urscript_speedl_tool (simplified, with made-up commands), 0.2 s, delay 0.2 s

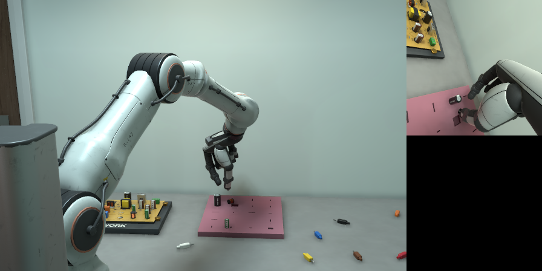R 54 493 1480, 18 97 14, -55 -2 84, 10, tips 30 42 177, 30 89 178, 8 57 91, -14 53 84, -30 53 77. Base. Camera 593, -1 23 97, 100 3 0

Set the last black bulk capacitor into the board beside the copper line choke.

speedl(in_tool([0.013, 0.002, 0.025, 0.01, -0.01, -0.06]), a=5)
rq_move(237)
set_thumb([0.000, 0.000, 0.000])
set_index([0.000, 0.000, 0.000])
set_middle([0.000, 0.000, 0.000])
set_ring([0.000, 0.000, 0.000])
set_little([0.000, 0.000, 0.000])
set_base([0.000, 0.000, 0.00])
